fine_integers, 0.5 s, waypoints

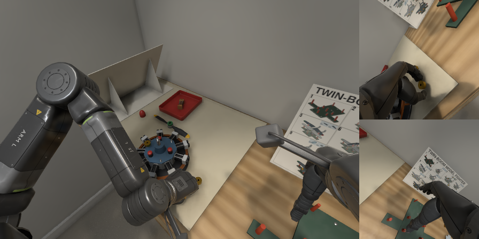R 528 -232 1073, 0 0 -100, 100 0 0, 96, tips 15 -12 123, 21 106 124, 4 106 125, -13 107 122, -28 104 102. L 421 4 870, 5 24 -97, -98 19 0, 33, tips 15 -22 124, 24 -71 126, 7 -70 125, -10 -40 66, -22 -40 59. Base. Camera 282 -162 1398, 51 53 -68, 67 -74 -8
52769,-23230,107341,-22197,-22190,7,9600,1494,-1203,12307,2111,10564,12424,395,10633,12533,-1255,10668,12163,-2815,10436,10223,42054,400,87025,-18750,22705,2275,3308,1541,-2237,12389,2394,-7065,12557,660,-7025,12512,-1025,-4033,6561,-2157,-3959,5914,0,0,0

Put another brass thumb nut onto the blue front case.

52760,-23229,107350,-22203,-22199,13,9600,1492,-1200,12307,2113,10562,12425,393,10631,12533,-1256,10666,12164,-2816,10434,10224,42045,339,86988,-18751,22704,2263,1733,1548,-3096,12468,2399,-6024,12566,660,-6159,12518,-1037,-4055,6563,-2131,-3952,5880,-3,0,2
